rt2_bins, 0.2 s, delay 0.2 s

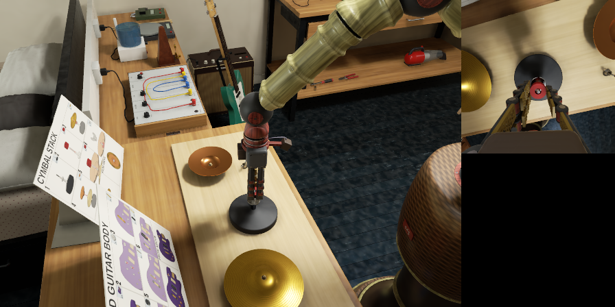R 643 -100 132, 0 0 -100, 1 -100 0, 32. Base. Camera 733 647 921, -2 -75 -66, -100 5 -2

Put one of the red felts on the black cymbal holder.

0 128 128 122 128 128 128 201 128 128 128
